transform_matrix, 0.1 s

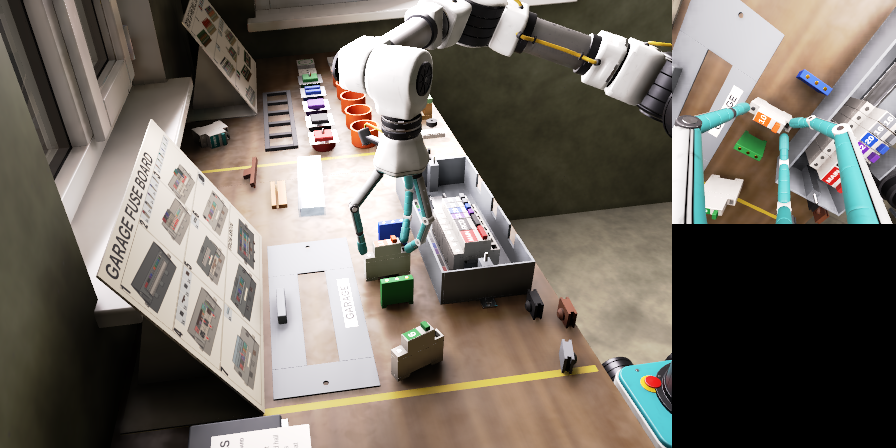R 649 -45 66, 0 0 -100, -100 -7 0, 51, tips 0 -65 200, 13 8 200, -13 8 199. Base. Camera 821 768 666, -7 -83 -56, -99 12 -6
matrix: 0.072 -0.997 -0.001 0.649 -0.997 -0.072 0.000 -0.045 0.000 0.001 -1.000 0.066; gripper: 0.051; thumb: 0.000 -0.065 0.200; index: 0.013 0.008 0.200; middle: -0.013 0.008 0.199
base: 0.000 0.000 0.000

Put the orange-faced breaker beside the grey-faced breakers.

gripper: 0.036; thumb: 0.000 -0.053 0.200; index: 0.008 0.004 0.200; middle: -0.009 0.005 0.200
